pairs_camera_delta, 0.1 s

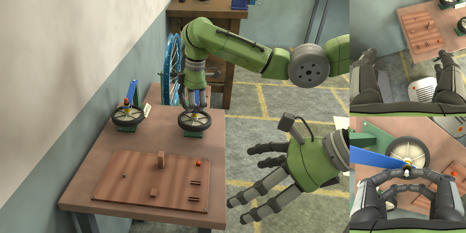R 52 -24 885, -6 84 54, 35 52 -78, 11, tips 18 -14 130, 18 13 130, -18 7 128, -18 -7 128. L 141 120 490, -65 43 63, 44 -47 77, 126, tips 18 74 147, 18 -74 147, -18 -74 147, -18 74 147. Base. Camera 1333, -1 -83 -56

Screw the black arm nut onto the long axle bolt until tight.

R: position x=-1 y=-5 z=+8 rotation rx=+0.3 ry=+22.8 rz=+15.4 grip=-11 thumb thumb_x=+0 thumb_y=+4 thumb_z=-1 index index_x=+0 index_y=-6 index_z=-3 middle middle_x=+0 middle_y=-1 middle_z=+0 ring ring_x=+0 ring_y=+1 ring_z=+0 | L: position x=+0 y=+0 z=+0 rotation rx=+0.0 ry=+0.0 rz=+0.1 | base forward=+0 left=+0 turn_left=+0.0
